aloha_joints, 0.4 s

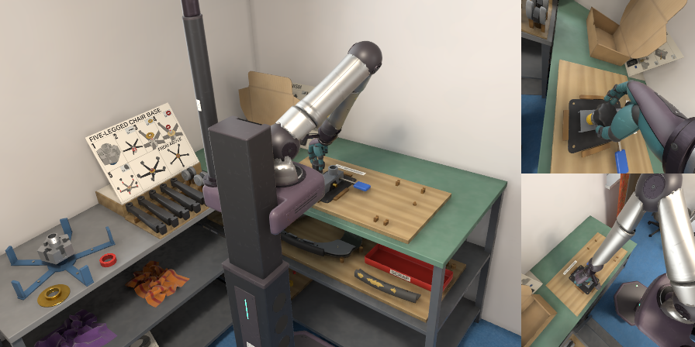R joints 22 58 39 113 6 -4 -68, 478 170 933, 0 -1 -100, 55 84 -1, 55, tips 15 12 124, 24 81 126, 6 82 125, -10 40 66, -21 39 59. Torso joints 829. Base. Camera -884 -801 1853, 63 60 -49, 64 -76 -9
[0.387, 1.019, 0.675, 1.969, 0.109, -0.070, -1.191, 0.57, 0.015, 0.012, 0.124, 0.024, 0.081, 0.126, 0.006, 0.082, 0.125, -0.010, 0.040, 0.066, -0.021, 0.039, 0.059, 0.829, 0.000, 0.000, 0.000]

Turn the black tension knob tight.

[0.418, 1.218, 0.825, 1.575, -0.231, 0.796, -1.756, 0.57, 0.015, 0.012, 0.124, 0.024, 0.081, 0.126, 0.006, 0.082, 0.125, -0.010, 0.040, 0.065, -0.021, 0.039, 0.059, 0.828, 0.000, 0.000, 0.000]
